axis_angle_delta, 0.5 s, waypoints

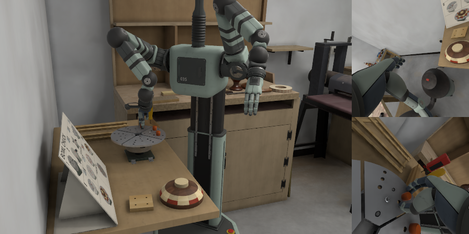R 253 -197 119, 0 0 -100, -81 -59 0, 33, tips 13 17 104, 20 62 105, 6 63 105, -8 33 54. L 416 352 318, -1 1 -100, -98 -18 0, 81, tips 13 31 88, 18 -110 90, 4 -111 90, -11 -111 88. Base. Camera 1505 608 654, -85 -42 -32, -45 89 1

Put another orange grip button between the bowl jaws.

right position: 0.0 0.0 1.1; gripper: 3.3; thumb: 0.0 -0.1 0.0; index: 0.0 0.1 0.0; middle: 0.0 0.0 0.0; ring: 0.0 0.0 0.1
left position: 0.0 0.0 0.0; rotation: 0.98 -0.18 0.03 0.1; thumb: 0.0 0.0 0.0; index: 0.0 0.0 0.0; middle: 0.0 0.1 0.0; ring: 0.0 0.0 0.0
base: 0.0 0.0 0.0
